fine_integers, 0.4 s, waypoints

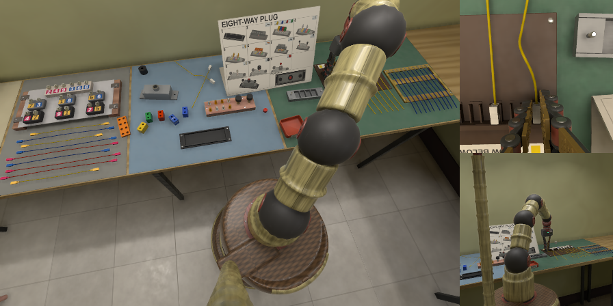R 461 -601 30, 0 0 -100, 29 96 0, 10. Base. Camera 29 156 737, 37 -20 -91, -47 -88 0
46109,-60061,3036,-4660,-31067,58,987,0,0,0

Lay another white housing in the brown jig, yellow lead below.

46145,-60031,2940,-4636,-31098,0,1631,5,26,3
